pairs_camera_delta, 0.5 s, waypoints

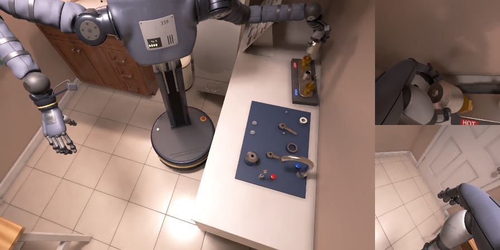R -435 45 806, 8 48 87, 21 85 -49, 96, tips 15 -12 123, 21 106 124, 4 106 125, -13 107 122, -28 104 102. L 673 -430 1109, 9 48 87, -95 31 -8, 47, tips 15 -15 124, 24 -78 125, 7 -77 125, -10 -42 56, -22 -42 51. Base. Camera 1011, -8 -48 -87

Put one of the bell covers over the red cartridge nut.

R: position x=+0 y=+0 z=+0 thumb thumb_x=+0 thumb_y=+0 thumb_z=+0 | L: position x=+2 y=+22 z=+40 rotation rx=+1.0 ry=+0.0 rz=-0.1 grip=-15 thumb thumb_x=+2 thumb_y=-21 thumb_z=-4 index index_x=-1 index_y=+10 index_z=-1 middle middle_x=+0 middle_y=+10 middle_z=-2 ring ring_x=+0 ring_y=+0 ring_z=+0 little little_x=+1 little_y=+0 little_z=+1 | base forward=+0 left=+0 turn_left=+0.0
